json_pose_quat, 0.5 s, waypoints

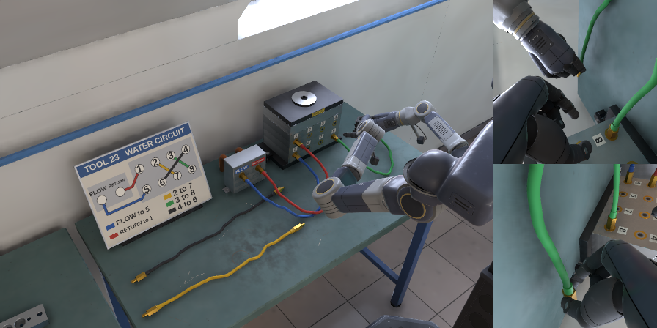R 650 -286 41, 79 -19 -58, 15 98 -12, 4, tips 16 34 124, 17 59 126, 7 46 63, -10 43 55, -22 42 51. L 603 -118 122, 82 6 -58, 1 99 12, 19, tips 15 -23 124, 15 -71 126, 6 -43 72, -10 -41 63, -22 -39 57. Base. Camera -323 1006 1220, 61 -43 -67, -58 -82 0
{"right": {"position": [0.650, -0.286, 0.041], "rotation": [0.450, 0.038, 0.888, -0.086], "gripper": 0.004, "thumb": [0.016, 0.034, 0.124], "index": [0.017, 0.059, 0.126], "middle": [0.007, 0.046, 0.063], "ring": [-0.010, 0.043, 0.055], "little": [-0.022, 0.042, 0.051]}, "left": {"position": [0.603, -0.118, 0.122], "rotation": [0.458, 0.030, 0.887, 0.050], "gripper": 0.019, "thumb": [0.015, -0.023, 0.124], "index": [0.015, -0.071, 0.126], "middle": [0.006, -0.043, 0.072], "ring": [-0.010, -0.041, 0.063], "little": [-0.022, -0.039, 0.057]}, "base": [0.000, 0.000, 0.000]}

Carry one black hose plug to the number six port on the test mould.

{"right": {"position": [0.652, -0.283, 0.015], "rotation": [0.449, 0.040, 0.888, -0.086], "gripper": 0.000, "thumb": [0.018, 0.049, 0.119], "index": [0.018, 0.044, 0.120], "middle": [0.007, 0.045, 0.062], "little": [-0.022, 0.042, 0.050]}, "left": {"position": [0.594, -0.118, 0.133], "rotation": [0.457, 0.030, 0.887, 0.052], "index": [0.015, -0.071, 0.125], "middle": [0.006, -0.043, 0.074], "ring": [-0.010, -0.041, 0.065], "little": [-0.021, -0.039, 0.059]}}
